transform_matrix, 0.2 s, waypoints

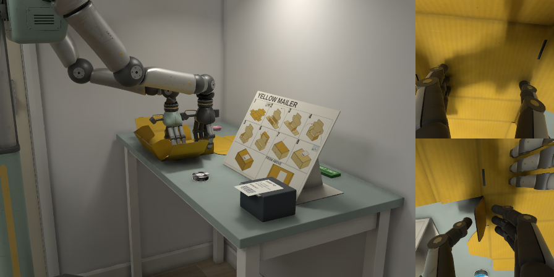R 614 -109 50, 1 0 -100, 7 100 0, 36, tips 0 -33 145, 23 21 147, 0 20 147, -23 26 147. L 538 32 17, 2 -1 -100, 7 100 -1, 126, tips 0 76 145, 23 -74 147, 0 -73 146, -23 -74 147. Base. Camera -198 -1561 526, 48 84 -27, 87 -49 0
right matrix: -0.997 0.073 0.005 0.614 0.073 0.997 0.003 -0.109 -0.005 0.003 -1.000 0.050; gripper: 0.036; thumb: 0.000 -0.033 0.145; index: 0.023 0.021 0.147; middle: 0.000 0.020 0.147; ring: -0.023 0.026 0.147
left matrix: -0.997 0.074 0.016 0.538 0.074 0.997 -0.008 0.032 -0.016 -0.007 -1.000 0.017; gripper: 0.126; thumb: 0.000 0.076 0.145; index: 0.023 -0.074 0.147; middle: 0.000 -0.073 0.146; ring: -0.023 -0.074 0.147
base: 0.000 0.000 0.000

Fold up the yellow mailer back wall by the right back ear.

right matrix: -0.997 0.073 0.004 0.615 0.073 0.997 0.003 -0.109 -0.004 0.003 -1.000 0.049; gripper: 0.026; thumb: 0.000 -0.027 0.145; index: 0.023 0.016 0.147; middle: 0.000 0.015 0.147; ring: -0.023 0.020 0.147
left matrix: -0.997 0.073 0.010 0.533 0.073 0.997 -0.001 0.032 -0.010 0.000 -1.000 0.005; gripper: 0.116; thumb: 0.000 0.066 0.148; index: 0.023 -0.071 0.148; middle: 0.000 -0.069 0.148; ring: -0.023 -0.071 0.148
